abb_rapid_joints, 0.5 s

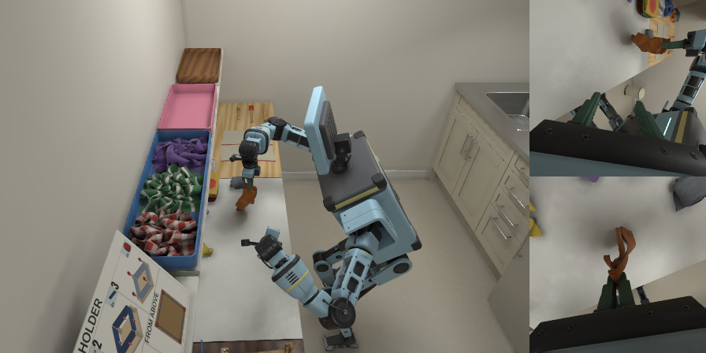R joints 132 33 -82 100 101 -101 84, 500 -132 203, -1 2 -100, -25 -97 -1, 7. L joints 87 62 -29 114 123 -88 31, 433 229 236, -7 -76 -65, -32 -60 73, 60. Torso joints 320. Base. Camera 518 1239 1348, -5 -78 -62, -100 5 2
T_ROB_R: MoveAbsJ [132.0,32.5,-81.6,100.4,101.4,-100.9,84.4], vmax, fine, tool0;
T_ROB_R: g_MoveTo 6.8;
T_ROB_L: MoveAbsJ [86.6,61.9,-29.4,113.5,123.0,-87.7,30.9], vmax, fine, tool0;
T_ROB_L: g_MoveTo 60.1;
Set_torso [319.5];
Set_base [0.0,0.0,0.0];

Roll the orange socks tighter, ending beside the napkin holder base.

T_ROB_R: MoveAbsJ [140.1,31.3,-82.7,96.9,108.2,-103.4,73.7], vmax, fine, tool0;
T_ROB_R: g_MoveTo 6.1;
T_ROB_L: MoveAbsJ [86.0,63.1,-29.6,113.1,127.9,-81.7,46.2], vmax, fine, tool0;
Set_torso [315.9];
Set_base [-0.1,0.2,0.0];
